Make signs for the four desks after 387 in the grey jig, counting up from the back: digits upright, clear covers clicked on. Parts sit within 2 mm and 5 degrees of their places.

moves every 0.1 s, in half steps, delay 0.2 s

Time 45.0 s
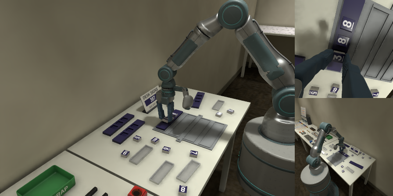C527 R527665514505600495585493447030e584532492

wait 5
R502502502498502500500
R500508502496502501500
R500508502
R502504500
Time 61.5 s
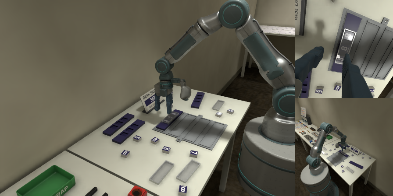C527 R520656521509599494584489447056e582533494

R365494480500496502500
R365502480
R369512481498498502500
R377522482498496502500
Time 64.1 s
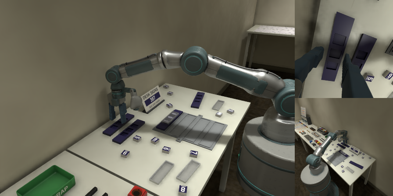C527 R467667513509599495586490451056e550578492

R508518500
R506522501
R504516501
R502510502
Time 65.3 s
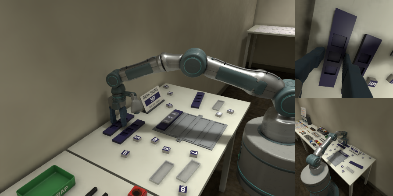C527 R467672514509599495586489451047e550580493

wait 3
R502484500
R504470499
R516448499
R534434499
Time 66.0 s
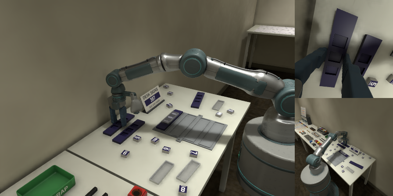C527 R467670514509599495586489451047e550579493

R569428497500502502500
R603438494
R630456494500502502500
R642476496
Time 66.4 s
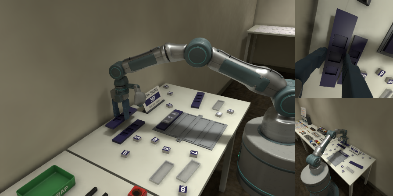C527 R477659513508600495586491450047e560557491

R649490496500502500500
R649494496
R649498498500502500500
R647502499500504500500
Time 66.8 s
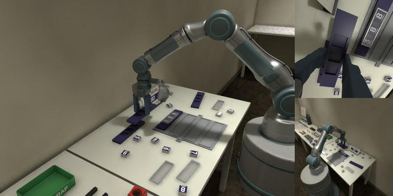C527 R505654512506600495586493449047e579535490

R645512499
R639522499500502498500
R616534499500502498500
R586542500500502500500
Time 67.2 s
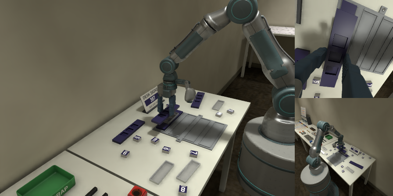C527 R535656512505600495585494448047e595523489

R549542500
R522536499
R506522499
R500512500
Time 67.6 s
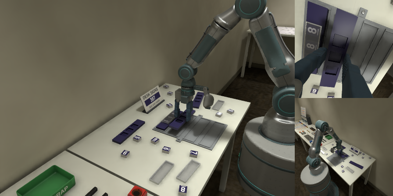C527 R550665512504600495584494447047e596523491

hold
hold
hold
R502498500
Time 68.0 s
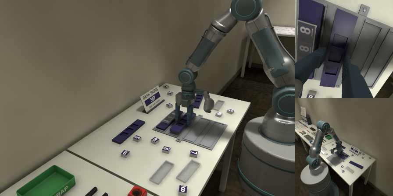C527 R550668512505600495584493447047e595524491

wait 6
R500496500
hold
R500498498
hold
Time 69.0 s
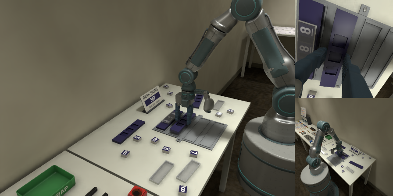C527 R550668512505600495584493447047e595524491

hold
R502502502
R502508502
R502508500
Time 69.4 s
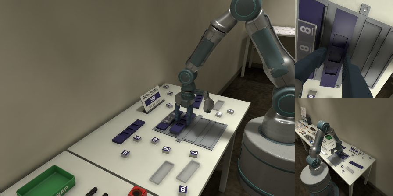C527 R550668512505600495584493447047e594524491

R502504500
R506500499
R508500500500500498500
hold
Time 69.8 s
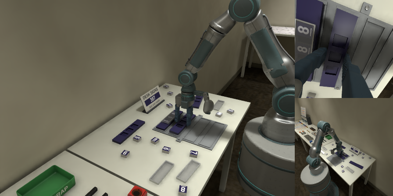C527 R550670512505600495584493447047e593525492

R504498501
R504498501502500498500
R502500500499500496500
R502502498499500494500
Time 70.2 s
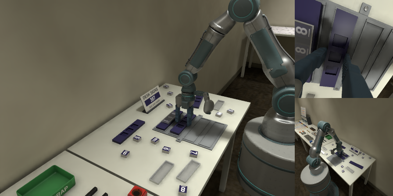C527 R551670512506600495584492447047e593525492

R500502498
R500500498500500498500
hold
hold
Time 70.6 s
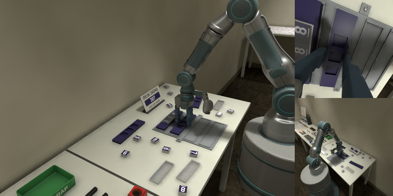C527 R551670512508600495584490447047e592526492

R500500500500500498510
R500500500498500498507
hold
R502500500
hold
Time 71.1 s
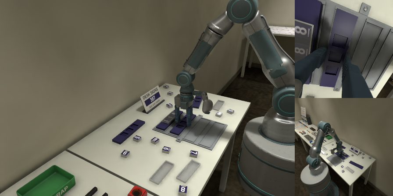C527 R551671512509599494584489447056e591527493

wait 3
R504488499
R503476497
R503456493500496500500
R499444484500490500500
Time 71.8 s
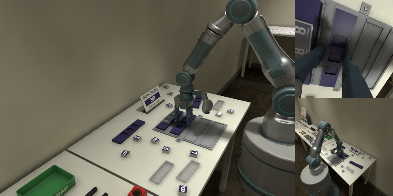C527 R551669512509599494584489447054e593526492

R492440455500476500500
R487448421500458500500
R483462391500442500500
R479474376500434498500
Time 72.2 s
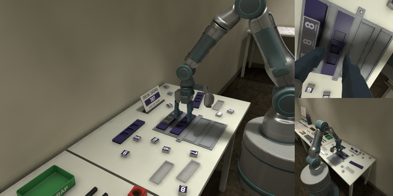C527 R550659505510599495590489457054e599520484

R478484368500430498500
R477490366498428498500
R477494366498426498500
R478496368498426498500
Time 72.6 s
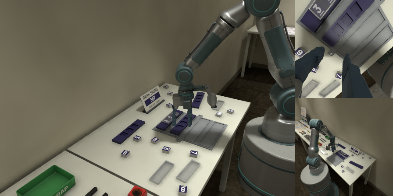C527 R545654480512599502599488503054e599519470

R477498366498428500500
R477502366498428500500
R477504366498428498500
R476510368498428498500
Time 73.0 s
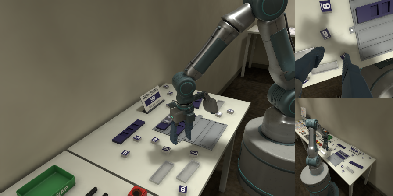C527 R540653452511599508584487552054e597521457

R476518370498430500500
R477526376498434500500
R482534399498446500500
R488538425498460500500
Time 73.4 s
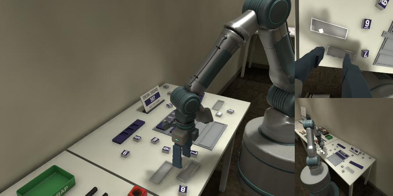C527 R535656425507599513548485587054e592527442

R495536456498474500500
R497530478498486500500
R498520492
R500510498
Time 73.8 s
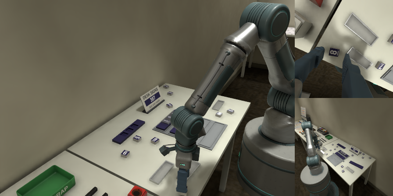C527 R532664411504599514523485596054e587532435

R502504500
hold
hold
hold
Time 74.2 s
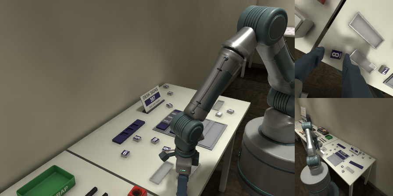C527 R532666410503599514522486596054e586533434

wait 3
R502506498500500500486
R501516496
R501520496
R502516500
R502508502
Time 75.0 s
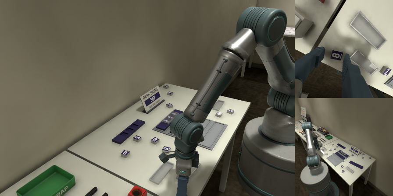C527 R532669410504599514523486596040e585535433

R502504502
hold
hold
hold
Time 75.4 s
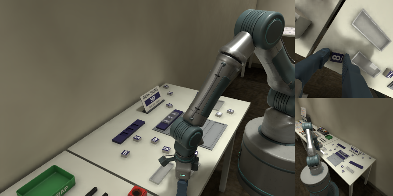C527 R532671410503599514523486596040e584536432

R502496498500500500483
hold
R502498498
R502498498
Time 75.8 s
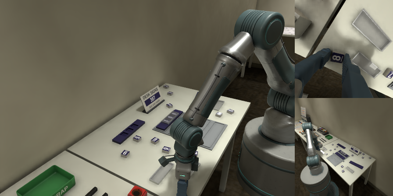C527 R531671409504599514523486596031e584536432

hold
hold
R502498502500500502490
hold
hold
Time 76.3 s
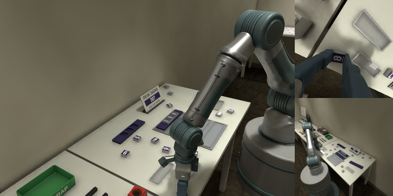C527 R531671409504599514523486596030e584536432

hold
hold
R502488500
R502476502
R504454509498504500500
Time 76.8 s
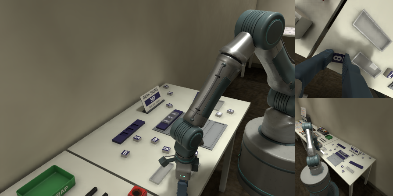C527 R531671409503599514523486596030e584536432

R506440525498514498500
R511434559498532498500
R518442592500548498500
R523458618498562498500
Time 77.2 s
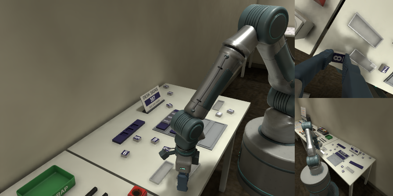C527 R532661413504599512529487595030e589529439

R524474628498568498500
R524486632498570498500
R522490632500570498500
R524492632500570500500
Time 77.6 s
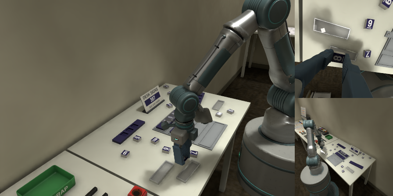C527 R536654437509599506567489573030e595522454

R524494632500570500500
R525498634498570502500
R523502634498568502500
R523506634500570502500
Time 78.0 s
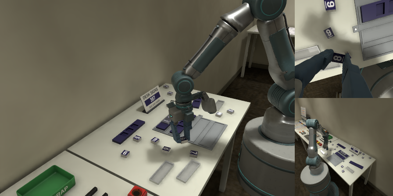C527 R541653464511599499594490531030e599519468

R522508632500570502500
R524516630500568502500
R523522624500564502500
R518530601500552502500
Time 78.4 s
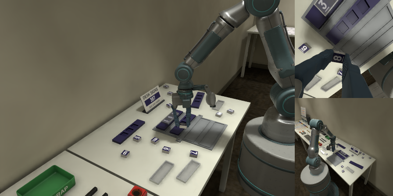C527 R545655492507599492598492482030e601519481

R512534575502540502500
R508534545502524502500
R503528522502510500500
R501520506502502500500
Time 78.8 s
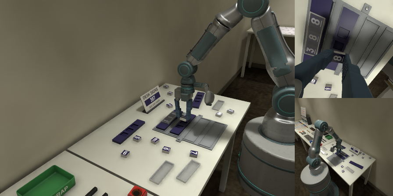C527 R549661511503599490586493449030e598522491

R500512502
R502504500
hold
hold
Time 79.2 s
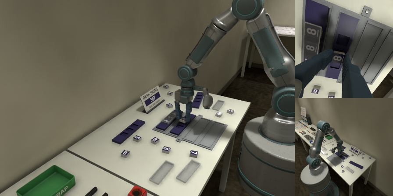C527 R549665513502600491585493447030e596524493

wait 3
R502504500498500498500
R502510500
R502510500498502498500
hold
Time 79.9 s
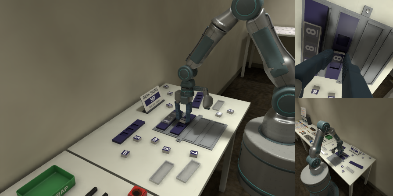C527 R549666513503599490585492448030e595525494

R504500501
R506500501
R506500501500500498500
R506500501
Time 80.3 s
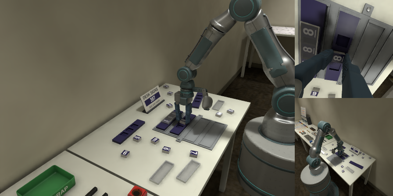C527 R549667513503599489584491447030e595525494

R502500500501500494500
R502502500504500489500
R500504498503500487500
R498502498504500489500
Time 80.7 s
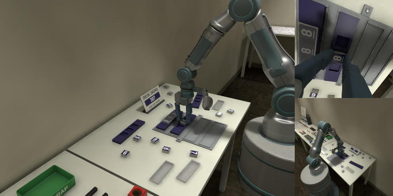C527 R549668513507599489584489447030e593526494

hold
hold
hold
R502500500498500500510
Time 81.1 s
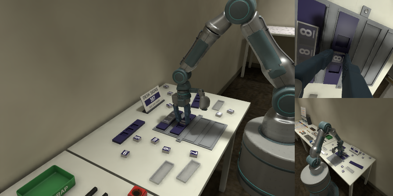C527 R549668513513599491583484447030e591527494

hold
hold
hold
hold
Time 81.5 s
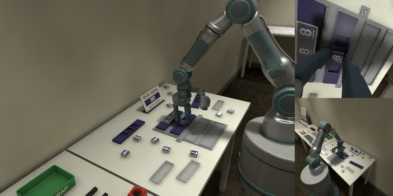C527 R549668513513599491583484447040e590528494

hold
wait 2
R503486497
R501476496500498500500
R494460491502492500500
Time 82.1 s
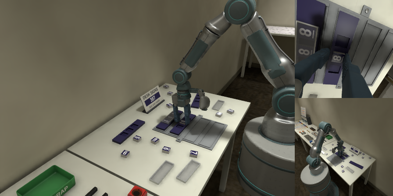C527 R549668513513599490583484447040e591527494

R480450484500484500500
R454446465500468500500
R427454446500452500500
R407468430500438502500
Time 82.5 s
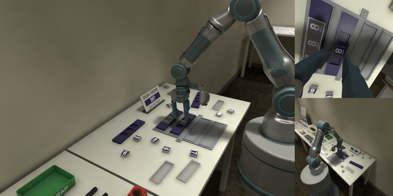C527 R544659509514599492589484457040e594524489

R400480424500430502500
R397490420500428502500
R395494420498428502500
R397496422498428502500
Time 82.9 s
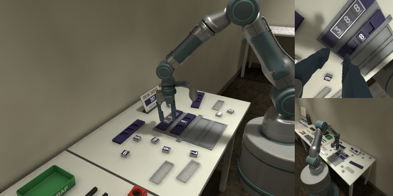C527 R524654494515599501599485503040e584528479

R395498422498428502500
R395502422498428502500
R395508422498428502500
R400516425498430502500
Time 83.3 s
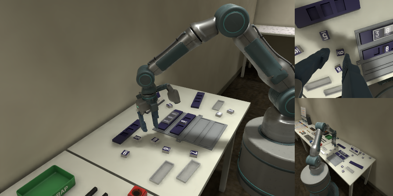C527 R501654478513599508584484552040e572538470

R405524431498436502500
R423532445499448504500
R444536459499462504500
R469532478498478502500
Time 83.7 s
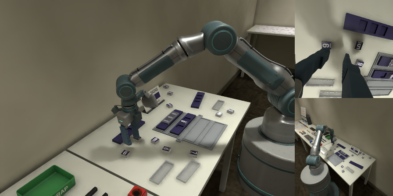C527 R482659463509599513552485584040e561551461

R485528489498488502500
R496518499
R500510500
R502504502
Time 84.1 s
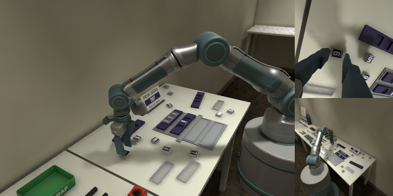C527 R477665459506599513542486590040e557557459

hold
hold
hold
hold
hold
